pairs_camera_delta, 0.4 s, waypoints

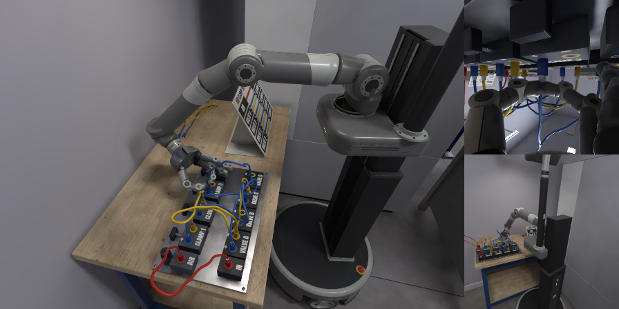R -86 112 884, 66 74 -16, 70 -51 50, 0, tips 0 -11 157, 30 94 176, 0 8 160, -30 95 176. Base. Camera 747, -2 -76 -65

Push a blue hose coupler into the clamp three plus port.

position x=+1 y=+4 z=+4 rotation rx=+0.2 ry=+0.3 rz=-0.2 thumb thumb_x=+0 thumb_y=+3 thumb_z=-4 index index_x=+0 index_y=+13 index_z=-7 middle middle_x=+0 middle_y=-10 middle_z=-8 ring ring_x=+0 ring_y=+13 ring_z=-7 | base forward=+0 left=+0 turn_left=+0.0
